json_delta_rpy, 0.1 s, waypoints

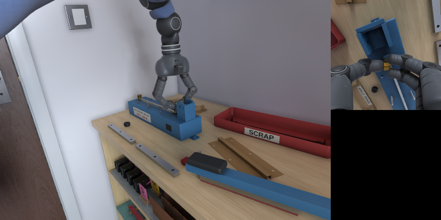R 714 -27 89, 0 0 -100, -89 45 0, 4, tips 0 -15 159, 15 11 160, -15 12 160. Camera 263 -570 339, 56 75 -35, 77 -62 -10

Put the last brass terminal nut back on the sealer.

{"arm": {"position": {"x": -0.2, "y": 0.2, "z": -2.1}, "rotation": {"roll": 0.0, "pitch": 0.0, "yaw": -0.1}, "grip": 0.00, "thumb": {"thumb_x": 0.0, "thumb_y": 3.4, "thumb_z": -1.6}, "index": {"index_x": 0.0, "index_y": -2.3, "index_z": -1.0}, "middle": {"middle_x": 0.0, "middle_y": -2.8, "middle_z": -1.1}}}
